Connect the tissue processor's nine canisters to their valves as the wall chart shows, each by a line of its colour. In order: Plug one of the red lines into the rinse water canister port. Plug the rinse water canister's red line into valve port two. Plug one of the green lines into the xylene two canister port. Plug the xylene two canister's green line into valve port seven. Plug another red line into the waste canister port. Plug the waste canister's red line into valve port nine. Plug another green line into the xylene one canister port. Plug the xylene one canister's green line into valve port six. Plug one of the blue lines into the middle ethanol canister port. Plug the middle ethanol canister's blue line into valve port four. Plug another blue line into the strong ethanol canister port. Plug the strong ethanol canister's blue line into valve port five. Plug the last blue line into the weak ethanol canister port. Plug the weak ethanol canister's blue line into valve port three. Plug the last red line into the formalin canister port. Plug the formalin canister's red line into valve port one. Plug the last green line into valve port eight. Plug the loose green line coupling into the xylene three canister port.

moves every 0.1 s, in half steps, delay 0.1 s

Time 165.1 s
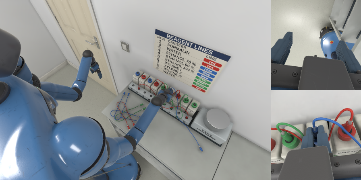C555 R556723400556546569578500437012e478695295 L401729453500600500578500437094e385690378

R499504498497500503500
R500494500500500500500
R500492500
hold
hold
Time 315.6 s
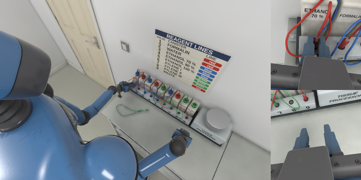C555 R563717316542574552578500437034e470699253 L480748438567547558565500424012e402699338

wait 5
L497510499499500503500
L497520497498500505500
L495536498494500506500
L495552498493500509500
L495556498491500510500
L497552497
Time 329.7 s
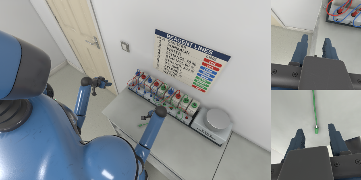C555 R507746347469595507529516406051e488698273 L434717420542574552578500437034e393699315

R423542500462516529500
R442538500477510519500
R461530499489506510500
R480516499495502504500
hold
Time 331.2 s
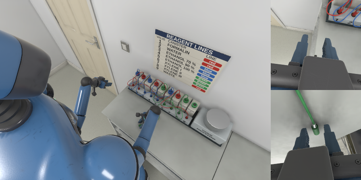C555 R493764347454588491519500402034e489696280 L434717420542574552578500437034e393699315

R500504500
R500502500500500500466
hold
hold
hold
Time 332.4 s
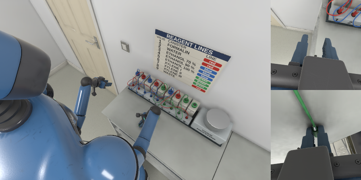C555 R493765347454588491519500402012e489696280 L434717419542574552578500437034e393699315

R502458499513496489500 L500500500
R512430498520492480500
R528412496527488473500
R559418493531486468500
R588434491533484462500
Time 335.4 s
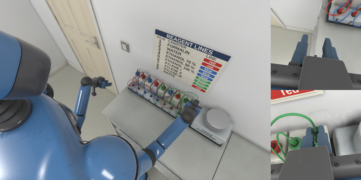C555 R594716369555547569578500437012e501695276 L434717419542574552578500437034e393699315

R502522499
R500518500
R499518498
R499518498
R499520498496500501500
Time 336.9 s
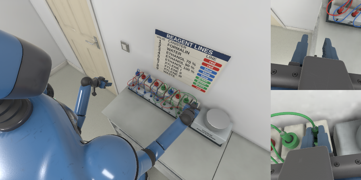C555 R594723369556546569578500437012e501695276 L435717420542574552578500437034e393699315

hold
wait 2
R499496498
R499498498500500500510
R499498498500500500508
hold
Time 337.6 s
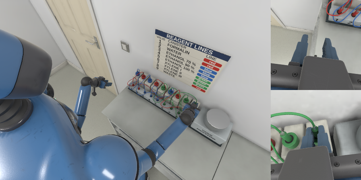C555 R594723369555547569578500437012e501695276 L434717420542574552578500437034e393699315

hold
hold
R500500500
R501498502500500500480
hold
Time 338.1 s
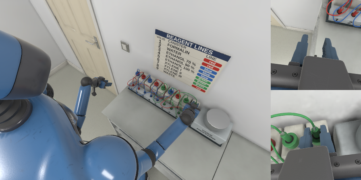C555 R595723369556547569578500437020e501695276 L434717419542574552578500437034e393699315

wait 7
R501498502
hold
hold
R500506500498500501500
R500516500495500504500
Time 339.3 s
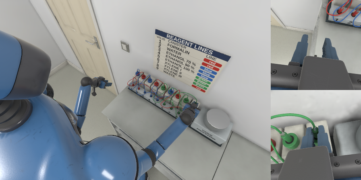C555 R594723369556547569578500437012e501695277 L434717419542574552578500437034e393699315

R500534500493500505500
R500550500492500507500
R500552500
R499550498
R500536500492500507500
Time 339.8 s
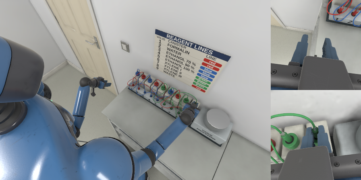C555 R594723369556546569578499437012e502694277 L433717419543574552578500437034e393699315

R500518500496500506500
R500506500499498503500
R501496502500498500500
R501494502500500500500
hold
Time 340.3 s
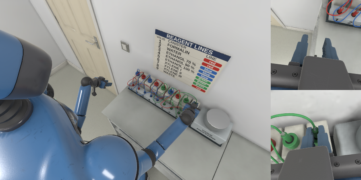C555 R594723369556547569578500437012e501695276 L434717420542574552578500437034e393699315

hold
hold
R500492500502500499522
hold
hold
hold
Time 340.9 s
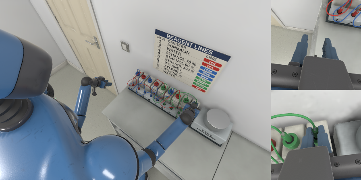C555 R595722369556546569578500437024e501695277 L435717420542574552578500437034e393699315

hold
hold
R495502491
R484498478
R469494460
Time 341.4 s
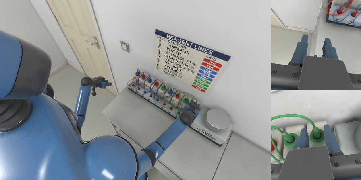C555 R593722367556546569578500437034e499696275 L434717420542574552578500437034e393699315

R454488444
R443484431
R438484423498500501500
R441488415493500505500
R446492411487500511500
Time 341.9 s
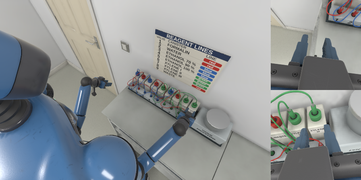C555 R578718348555549568578500437034e483700260 L434717419542574552578500437034e393699315

R451496407482500515500
R455498406478500516500
R460498408477500519500
R463498416477500519500
R470500430482500515500
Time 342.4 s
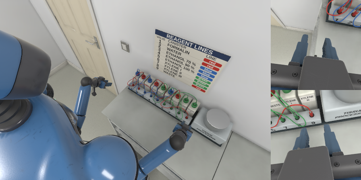C555 R567717325547566558578500437034e473699254 L434717419542574552578500437034e393699315

R480502450487500511500
R488500472491500505500
R496500489
hold
hold
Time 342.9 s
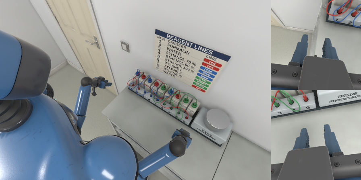C555 R563717316542574552578499437034e470699253 L434717420542574552578500437034e393699315

hold
hold
hold
hold
hold
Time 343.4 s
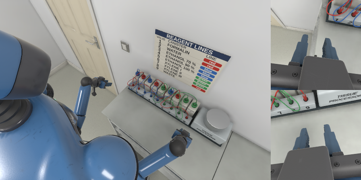C555 R563717316542574552578499437034e470699253 L434717419542574552578500437034e393699315

hold
hold
hold
hold
hold
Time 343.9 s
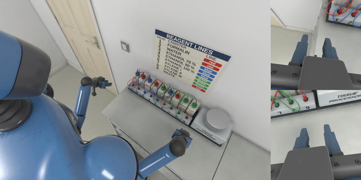C555 R563717316542574552578499437034e470699253 L434717419542574552578500437034e393699315

done
